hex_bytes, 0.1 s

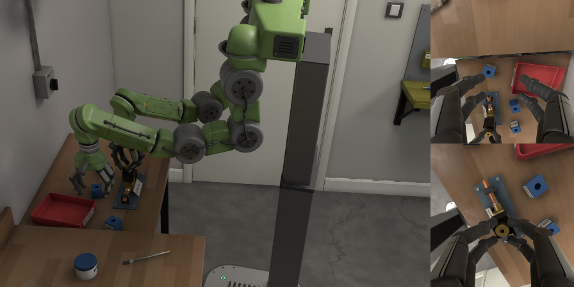R -266 1052 1517, 0 100 0, -90 0 44, 16, tips 18 -15 147, 18 17 146, -18 17 146, -18 -16 147. L -340 995 1298, 0 100 1, -99 0 13, 60, tips 18 38 147, 18 -38 147, -18 -38 147, -18 38 147. Base. Camera 1164, 2 53 85, 100 -4 0

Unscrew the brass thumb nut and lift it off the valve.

7FE7FF80A800800800EFC8008168008007EE8008007EE800800816800800800800800800800854800800800800800800800800800800800800800800800
